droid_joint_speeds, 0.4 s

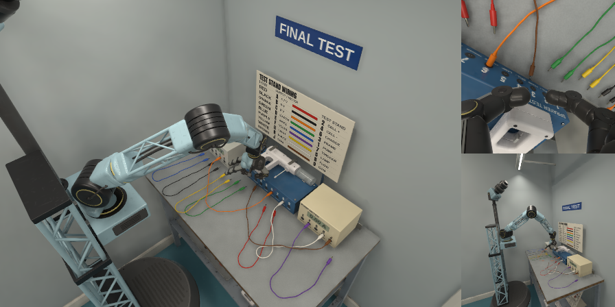R joints 47 55 43 105 -46 37 -102, 709 -139 136, 7 13 -99, -53 85 7, 20, tips 0 -23 158, 30 124 157, 0 20 160, -30 125 157. Torso joints 628. Camera -34 -911 1326, 45 56 -69, 76 -65 -4

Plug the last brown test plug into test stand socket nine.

[0.01, 0.23, -0.14, 0.03, -0.19, -0.46, -0.01, 0.87, 0.000, 0.000, 0.000, 0.000, 0.000, 0.000, 0.000, 0.000, 0.000, 0.000, 0.000, 0.000, 0.000]
